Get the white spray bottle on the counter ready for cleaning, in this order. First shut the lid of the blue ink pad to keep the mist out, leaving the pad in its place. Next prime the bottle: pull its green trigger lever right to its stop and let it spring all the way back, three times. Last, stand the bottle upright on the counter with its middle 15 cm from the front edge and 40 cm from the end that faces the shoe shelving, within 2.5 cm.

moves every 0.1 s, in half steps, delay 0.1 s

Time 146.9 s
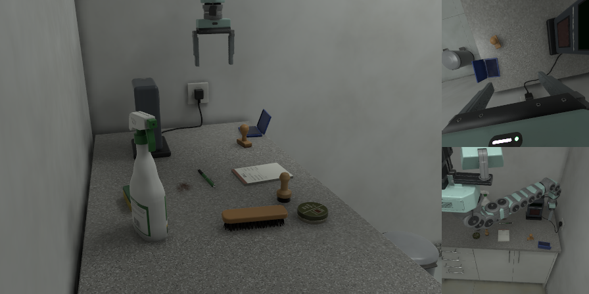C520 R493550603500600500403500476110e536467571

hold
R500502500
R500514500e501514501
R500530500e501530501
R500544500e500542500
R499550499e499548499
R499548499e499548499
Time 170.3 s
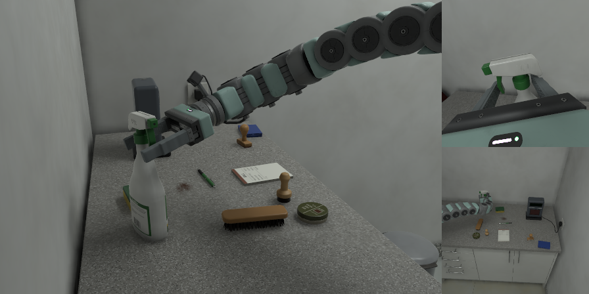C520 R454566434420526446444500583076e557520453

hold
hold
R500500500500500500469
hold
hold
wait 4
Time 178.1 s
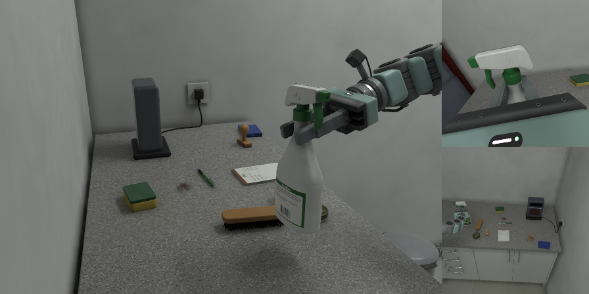C520 R527553416413526457456500590031e633511421

hold
hold
hold
R524496490500492500500
R549500478500486500500
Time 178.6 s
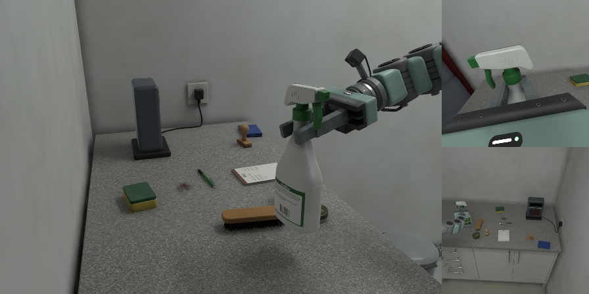C520 R527553417414526457455500589031e633511421

R563514472500480500500
R560532469500480500500
R541548483500486500500
R518556490
R504556498e501566493
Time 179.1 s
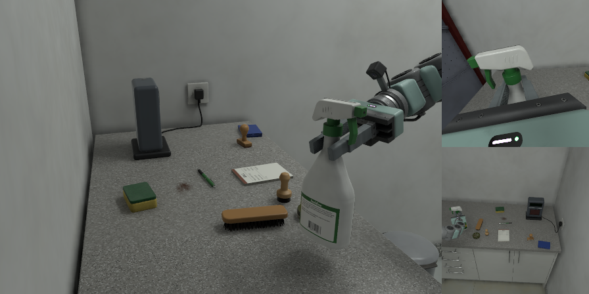C520 R540561411420526445444500583031e637510424

R501542501
R500528500
R499512501
hold
hold
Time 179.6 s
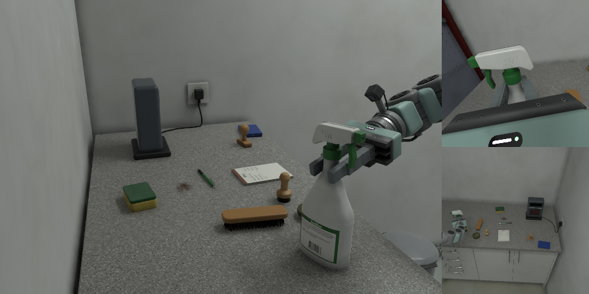C520 R540570410420526445444500583031e638523423

hold
R499498501
hold
R499500501500500500512
hold
hold
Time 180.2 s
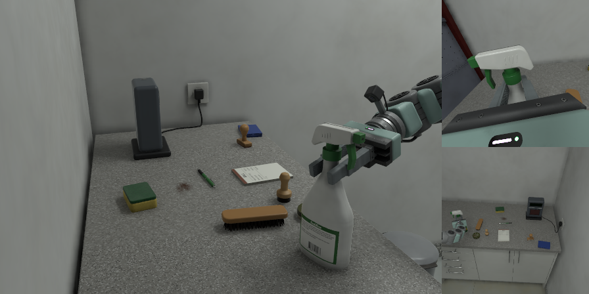C520 R540570411420526445444500583031e638523423

hold
hold
hold
R507500504
R517500511
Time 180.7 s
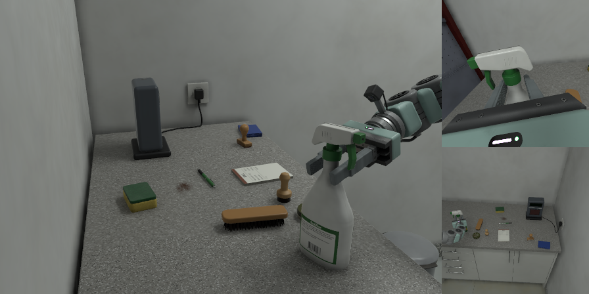C520 R540570411420526445444500583043e638523423

R530498521
R543498527
R553492534e533488518
R559482540
R566476544
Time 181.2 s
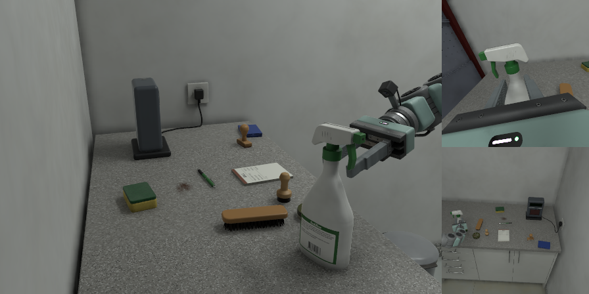C520 R550569418420526446444500583043e643520426

R569468546
R565470542e544478523
R552472538e536488518
R537484525
R517492511
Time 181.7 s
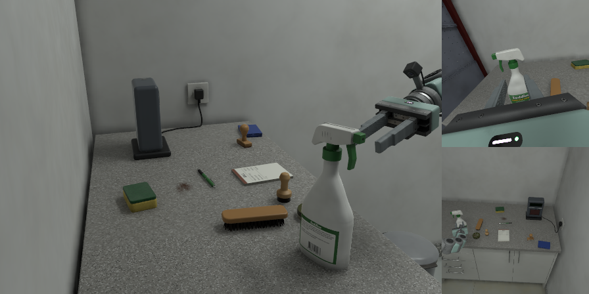C520 R566561428420526446444500583043e655513432

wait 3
R500500500
hold
hold
R501502499
hold
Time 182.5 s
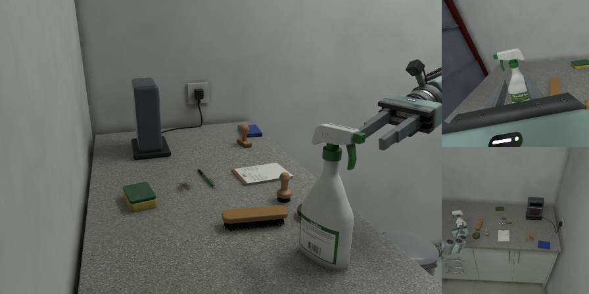C520 R567561429420526445444500583043e656513433

hold
hold
hold
hold
hold
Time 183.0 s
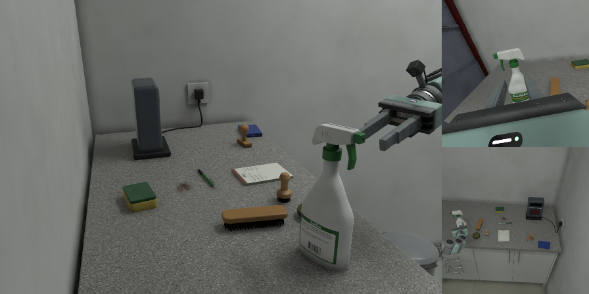C520 R567561429420526445444500583043e656513433

hold
hold
hold
hold
hold
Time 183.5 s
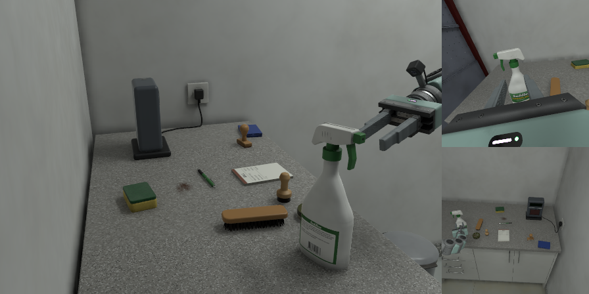C520 R567561429420526445444500583043e656513433

done
